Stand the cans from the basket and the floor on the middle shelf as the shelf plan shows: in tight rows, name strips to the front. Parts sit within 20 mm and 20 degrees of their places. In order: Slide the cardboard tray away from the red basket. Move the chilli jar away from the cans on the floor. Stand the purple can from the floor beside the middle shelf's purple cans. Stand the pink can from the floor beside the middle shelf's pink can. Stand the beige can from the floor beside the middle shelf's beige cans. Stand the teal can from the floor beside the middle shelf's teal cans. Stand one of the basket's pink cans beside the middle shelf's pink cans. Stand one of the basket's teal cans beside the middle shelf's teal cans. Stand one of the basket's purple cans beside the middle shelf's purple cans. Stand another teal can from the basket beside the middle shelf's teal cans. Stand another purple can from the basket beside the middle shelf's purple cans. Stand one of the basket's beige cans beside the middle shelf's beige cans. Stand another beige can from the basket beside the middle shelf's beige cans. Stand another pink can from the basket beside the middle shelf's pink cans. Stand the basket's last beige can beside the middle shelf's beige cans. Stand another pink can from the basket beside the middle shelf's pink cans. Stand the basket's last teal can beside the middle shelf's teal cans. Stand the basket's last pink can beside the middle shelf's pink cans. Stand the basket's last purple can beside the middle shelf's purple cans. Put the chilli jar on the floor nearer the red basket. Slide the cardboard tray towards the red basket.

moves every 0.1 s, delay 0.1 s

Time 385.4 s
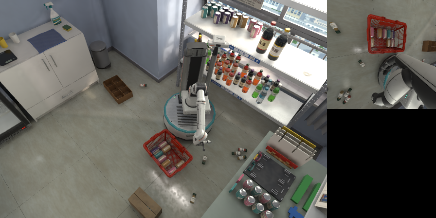C553 R598944483569569522427563528078t521517676i534616678m509617678r486557594l469555585e583841560

R461533505507509513500
R462532506507509512500
R462532508507509513500
R461533510507509513500
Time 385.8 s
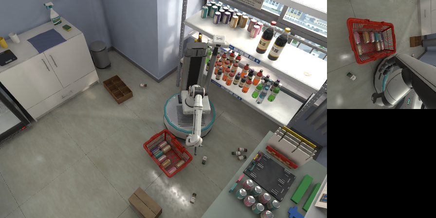C553 R580959485558578521423545545078t521517676i534616678m509617678r486557594l469555585e579848552

R461532510506508513500
R461532511506508514500
R461531512506508514500
R461532513506507513500
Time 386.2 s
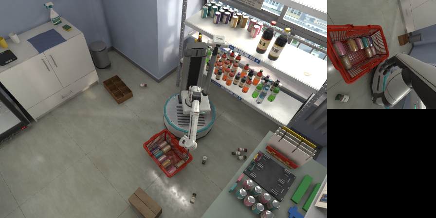C553 R562974490545586523423524559078t521517676i534616678m509617678r486557594l469555585e575856546

R462532514506507513500
R463533515505507514500
R464532515505506513500
R463533516505505513500
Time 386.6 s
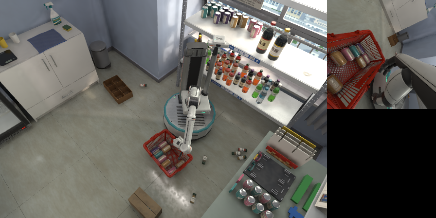C553 R545989496531591527428504569078t521517676i534616678m509617678r486557594l469555585e569867540

R465534517504505513500
R467537518504504513500
R470537517504504512500
R473539517503503511500
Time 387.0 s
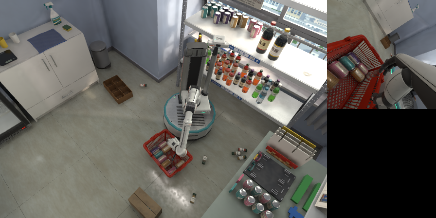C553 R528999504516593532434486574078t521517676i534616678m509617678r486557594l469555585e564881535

R476541516502502509500
R481543514501501507500
R486545512501501505500
R492545509
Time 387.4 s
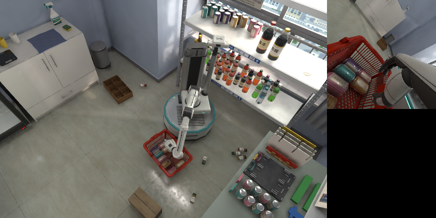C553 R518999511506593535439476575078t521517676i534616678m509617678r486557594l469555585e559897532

R498542507
R500532504
R499522503
R499509501
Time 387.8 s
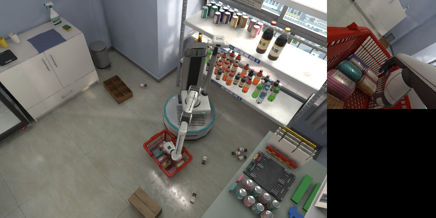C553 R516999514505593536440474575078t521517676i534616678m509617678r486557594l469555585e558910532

R500502501499500501500
hold
hold
hold
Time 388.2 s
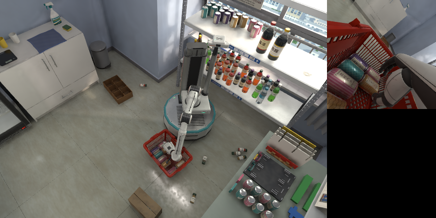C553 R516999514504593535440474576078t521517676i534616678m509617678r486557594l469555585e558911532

hold
R501499500
hold
R501499500
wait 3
R498507506
R495515512
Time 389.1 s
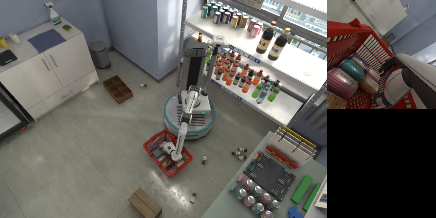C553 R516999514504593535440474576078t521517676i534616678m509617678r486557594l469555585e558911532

R494520516
R494521515500499500500
R496521510
R498520505
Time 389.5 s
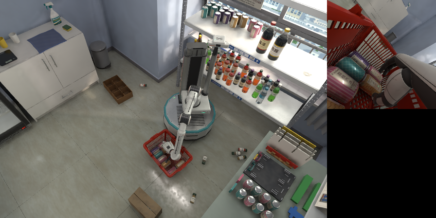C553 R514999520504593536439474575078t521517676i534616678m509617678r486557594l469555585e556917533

R500518502
R500516501
R500514500499500500500
R500512500
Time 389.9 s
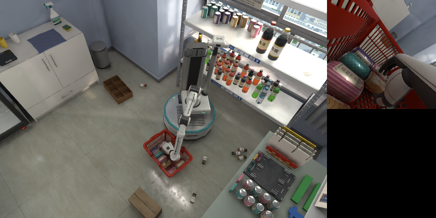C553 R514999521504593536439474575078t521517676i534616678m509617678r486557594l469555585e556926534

R500510499
R501509499
R502507498
R502507498
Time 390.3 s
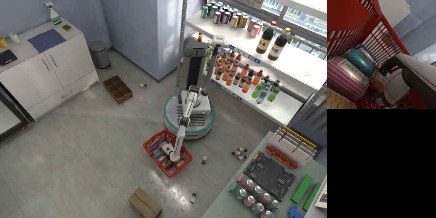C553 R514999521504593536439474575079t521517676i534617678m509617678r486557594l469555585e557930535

R502507497
R502506498t500503500i500497500m500497500
R502506498t500509500i500492500m500491500
R502505497t500512500i500488500m500488500
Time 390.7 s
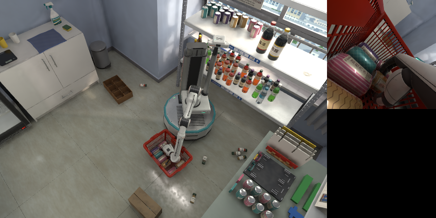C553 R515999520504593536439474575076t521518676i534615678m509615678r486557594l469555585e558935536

R501503499t500499500i500488500m500487500
Rt500501500i499500500m500499499r500500499l501500499
Rt501514498i499497499m500496498r500501497l501501497
Rt503530495i499494499m500494497r500500496l501501496
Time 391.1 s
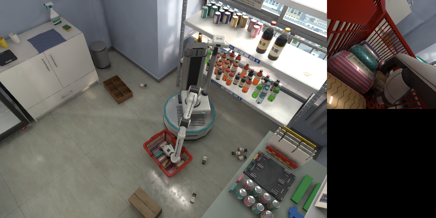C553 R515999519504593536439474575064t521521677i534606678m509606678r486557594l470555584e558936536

R500499500t503531494i499487498m499488497r500500496l501501496
Rt502528494m499487496r500500496l501501496
Rt502530494i498482497m499482496r500500496
Rm500483496r500501496l500501497
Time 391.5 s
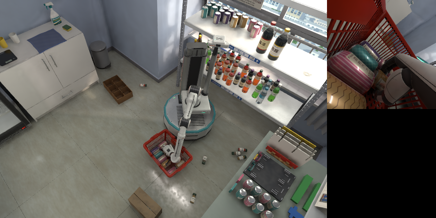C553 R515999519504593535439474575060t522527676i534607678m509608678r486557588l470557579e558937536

Rr500501496l500500497
hold
R501495499t501532493i499484497r499501496l500501497
R501488498
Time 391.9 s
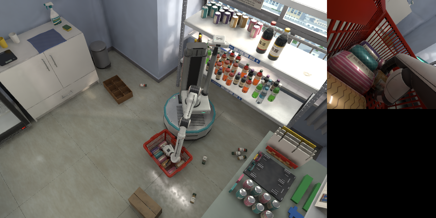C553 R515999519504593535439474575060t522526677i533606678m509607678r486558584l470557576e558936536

R502482496
R503478496r500502498l500501498
R503470496
R502460494
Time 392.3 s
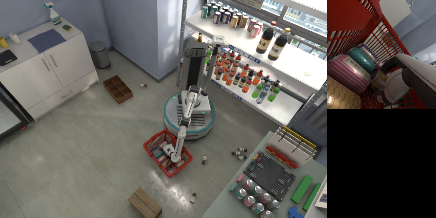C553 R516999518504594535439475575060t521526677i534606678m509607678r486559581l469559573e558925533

R502452492r499502499
R503447492
R503445492
R502445493
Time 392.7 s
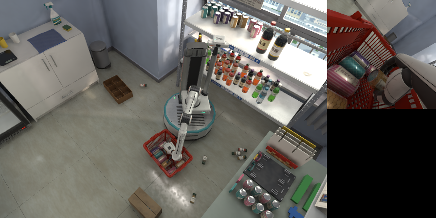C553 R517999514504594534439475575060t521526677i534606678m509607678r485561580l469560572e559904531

R504447493501500499500
R506449492501500498500
R510452492500500496500
R513455492499500495500
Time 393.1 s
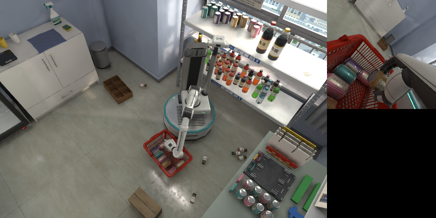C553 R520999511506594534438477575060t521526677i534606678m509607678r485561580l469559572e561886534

R517455491499500494500
R520458491498500492500
R522459491497500490500
R524461491497499490500
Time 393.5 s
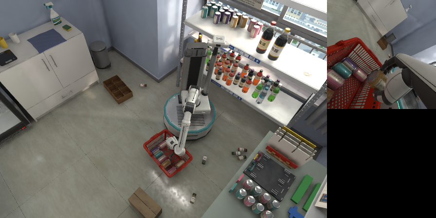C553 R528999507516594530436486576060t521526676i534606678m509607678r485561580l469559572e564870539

R526462490497498489500
R527463491496498489500
R527464492495498488500
R528465492495498488500
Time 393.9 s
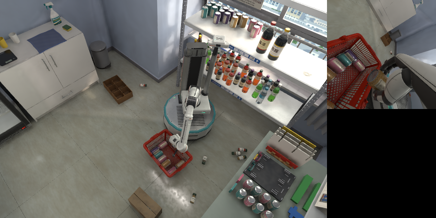C553 R540984503529592525433502574060t521526676i534606678m509607678r485561580l469559572e568858546

R529464491494497488500
R529466492494496488500
R530465492493496487500
R530466493493496487500
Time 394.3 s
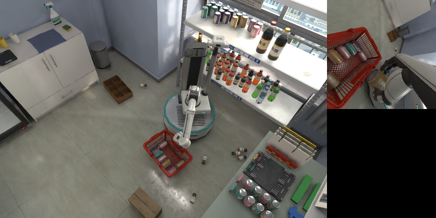C553 R554969499544588518431520569060t521526676i534606678m509607678r485561580l469559572e572847554

R529466493493496487500
R529466494493495488500
R530465495492495488500
R530465495492495488500
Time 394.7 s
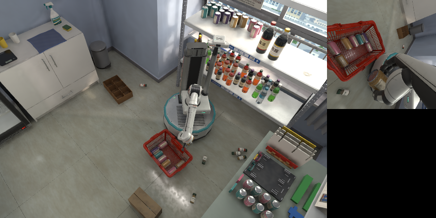C553 R568954495558580512431540561060t521526676i534606678m509607678r485561580l469559572e575839563

R529465496492494488500
R529465497492494488500
R529464498491494488500
R528465499491494489500
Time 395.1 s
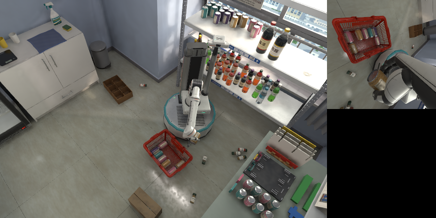C553 R582938493570571508435559548060t521526676i534606678m509607678r485561580l469559572e578833572

R528465499491494489500
R528464500491493489500
R527464502491493489500
R526463503490493490500
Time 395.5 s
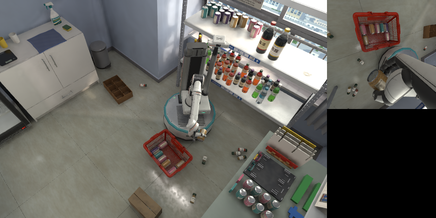C553 R596923493580560507441574532060t521526676i534606678m509607678r485561580l469559572e581828581

R527462504489493490500
R526463505490493490500
R525464507490493490500
R524463508490493490500
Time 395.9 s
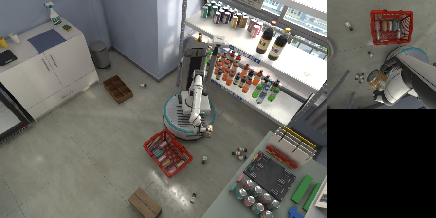C553 R608907494587549507450586513060t521526676i534606678m509607678r485561580l469559572e583824592

R524463509490493491500
R524463510489493491500t504531493r500500499
R523463512489492491500
R522464513489492491500
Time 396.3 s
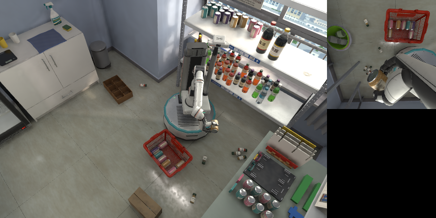C553 R619890499592539510462592493060t521526676i534606678m509607678r485561580l469559572e585822603

R521464514489493491500
R520464516489493492500
R519465518489493492500
R519465519489493492500
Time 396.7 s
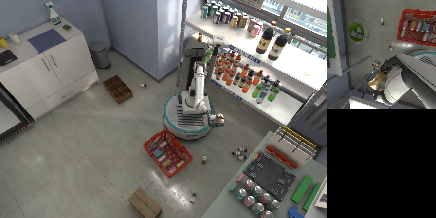C553 R629874505594530515475593473060t521526676i534606678m509607678r485561579l469559572e586821614

R518467519490493493500
R517468521490493493500
R514473519491494494500
R510480514493496495500
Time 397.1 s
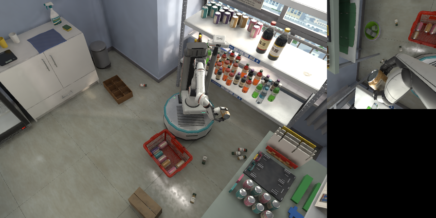C553 R637860514595523520488589456060t521526676i534606678m509607678r485561579l469559572e587821624

R505488508496497497500
R501494504
hold
hold
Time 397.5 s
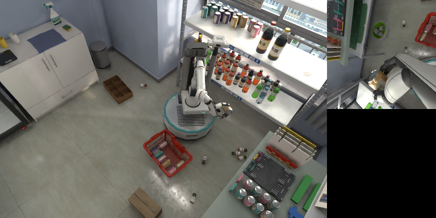C553 R639856518595521522492587451060t521526676i534606678m509607678r485561579l469559572e587821626

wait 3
R499499500
hold
R499499500
hold
hold
B499499502
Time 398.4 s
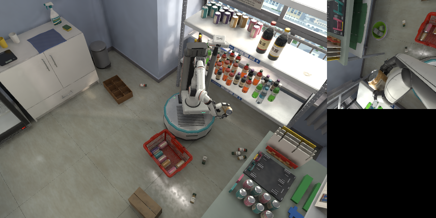C553 R639856517595521522492587451060t521526676i534606678m509607678r485561579l469559572e587821626

B494497509
B488494519
B481491529
B476487539
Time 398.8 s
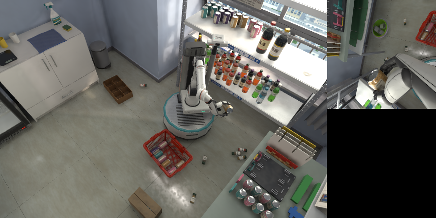C553 R643856525594521528495587451060t521526676i534606678m509607678r485561579l469559572e585821631

B471484548
B466482556
B462480563
B459477568
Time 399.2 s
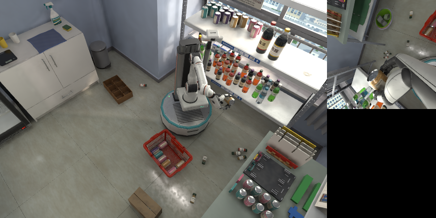C553 R651856550588521543503587451060t521526676i534606678m509607678r485561579l469559572e576821645

B456475572
B453473578
B452473579
B453473578
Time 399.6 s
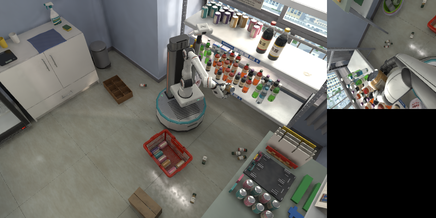C553 R655856587576521562514587453060t521526676i534606678m509607678r485561579l469559572e560821661

B453473578
B454474576
B457476572
B460477568
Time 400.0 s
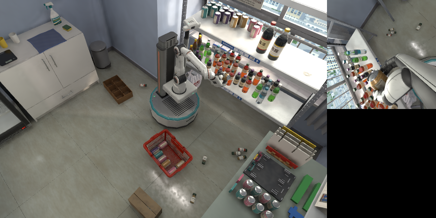C553 R650856623559521578525587457060t521526676i534606678m509607678r485561579l469559572e541821673

B463479562
B468483554
B472486545
B477488537
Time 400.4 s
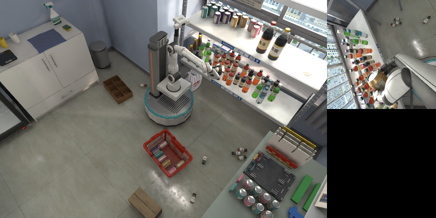C553 R642856647546521587532587462060t521526676i534606678m509607678r485561579l469559572e525821679

B483491527
B490495517
hold
hold
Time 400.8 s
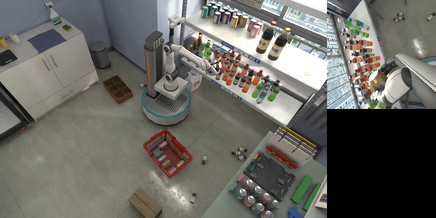C553 R637856656541521589534587464060t521526676i534606678m509607678r485561579l469559572e520821681

hold
hold
hold
R502493499500499498500
R506486499499498496500
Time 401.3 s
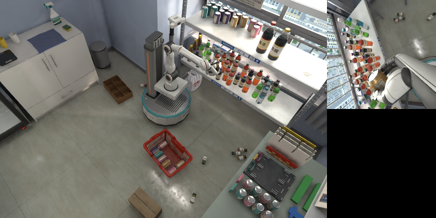C553 R638856655540521589534587464060t521526676i534606678m509607678r485561579l469559572e520821680

R509479498498498494500
R511474497498497492500
R511470497498496491500
R510469497498496491500t505532493m499485496
